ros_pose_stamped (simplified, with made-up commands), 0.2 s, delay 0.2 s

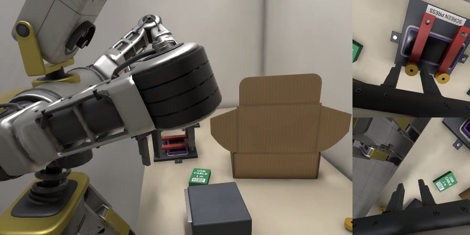R 241 -20 112, 0 0 -100, 62 79 0, 32. L 343 191 49, 0 0 -100, -12 99 0, 42. Base. Camera 333 -579 423, -4 94 -35, 100 1 -9
right_pose: {position: {x: 0.2407, y: -0.0201, z: 0.1125}, orientation: {x: 0.327, y: 0.945, z: -0.002, w: 0.000}}
right_gripper: {position: 0.0322}
left_pose: {position: {x: 0.3427, y: 0.1909, z: 0.0489}, orientation: {x: -0.061, y: 0.998, z: 0.001, w: 0.000}}
left_gripper: {position: 0.0424}
base: {forward: 0.0000, left: 0.0000, turn_left: 0.000}

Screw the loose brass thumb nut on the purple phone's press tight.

right_pose: {position: {x: 0.2405, y: -0.0201, z: 0.1121}, orientation: {x: 0.327, y: 0.945, z: -0.002, w: 0.000}}
left_pose: {position: {x: 0.3427, y: 0.1907, z: 0.0487}, orientation: {x: -0.504, y: 0.864, z: 0.001, w: 0.000}}
